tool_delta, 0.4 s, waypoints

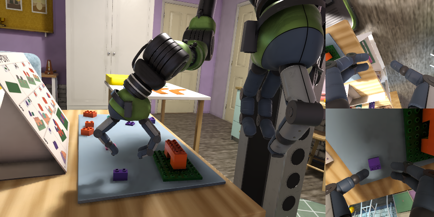R -63 218 486, 0 100 0, 100 0 5, 43, tips 0 -30 129, 12 29 130, -12 29 130. L 125 87 247, 0 100 -1, -10 -1 -99, 43, tips 0 31 129, 12 -30 131, -12 -30 130. Base. Camera 278, 2 21 98, 100 -7 0

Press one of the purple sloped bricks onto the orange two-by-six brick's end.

R492486507501500502501t500501500i500500500m500500500 L500500500t500500500i500500500m500500500 B500500500
